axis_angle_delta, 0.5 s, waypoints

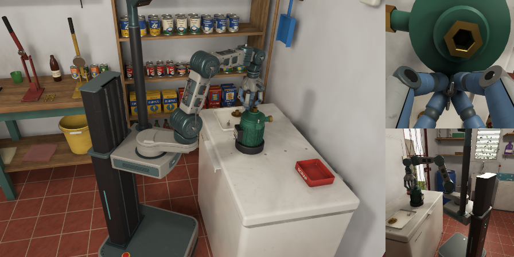R 460 332 212, 0 0 -100, -99 13 0, 12, tips 0 -15 157, 16 0 157, 0 16 157, -16 0 157. Base. Camera 589 -1018 927, -25 80 -54, 95 31 1

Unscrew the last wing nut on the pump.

position: 0.1 0.0 0.9; rotation: -0.01 0.00 1.00 28.1; gripper: 0.0; thumb: 0.0 1.0 -0.5; index: -1.5 0.0 -0.8; middle: 0.0 -1.5 -0.8; ring: 1.4 0.0 -0.7
base: 0.0 0.0 0.0
